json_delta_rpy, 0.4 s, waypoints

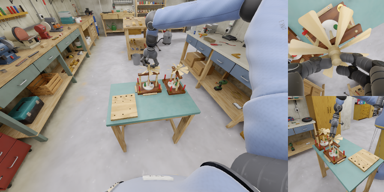R 920 -217 253, 32 -4 -95, 56 81 15, 10, tips 0 -18 158, 15 17 160, -15 11 158. Base. Camera 137 -20 697, 69 -13 -71, -19 -98 0

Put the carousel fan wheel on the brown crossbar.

{"arm": {"position": {"x": -0.5, "y": -0.3, "z": -10.4}, "rotation": {"roll": 0.4, "pitch": -0.9, "yaw": 0.0}, "grip": 0.00, "thumb": {"thumb_x": 0.0, "thumb_y": 4.3, "thumb_z": -2.3}, "index": {"index_x": 0.0, "index_y": -7.0, "index_z": -2.9}, "middle": {"middle_x": 0.0, "middle_y": 0.4, "middle_z": -0.2}}}
